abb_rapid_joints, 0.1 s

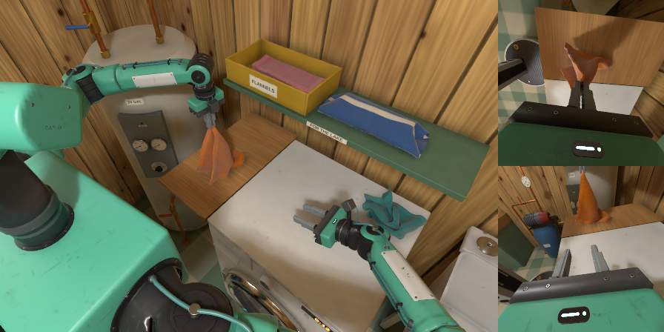R joints 75 73 -103 108 -14 42 -106, 501 -240 173, 11 94 -31, 99 -12 -1, 40. L joints 87 38 -80 100 88 -98 -41, 596 169 263, 1 0 -100, 98 -22 1, 4. Torso joints 728. Base. Camera 52 -377 899, 54 39 -75, 56 -83 -3
T_ROB_R: MoveAbsJ [74.9,73.1,-102.9,107.8,-14.4,42.5,-106.1], vmax, fine, tool0;
T_ROB_R: g_MoveTo 40.0;
T_ROB_L: MoveAbsJ [86.8,38.1,-80.4,99.9,87.9,-97.6,-41.4], vmax, fine, tool0;
T_ROB_L: g_MoveTo 4.3;
Set_torso [727.6];
Set_base [0.0,0.0,0.0];

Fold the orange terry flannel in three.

T_ROB_R: MoveAbsJ [74.9,73.1,-102.9,107.8,-14.4,42.4,-106.1], vmax, fine, tool0;
T_ROB_L: MoveAbsJ [88.6,36.0,-79.0,100.6,90.1,-100.0,-37.2], vmax, fine, tool0;
T_ROB_L: g_MoveTo 4.4;
Set_base [0.0,-0.1,0.0];
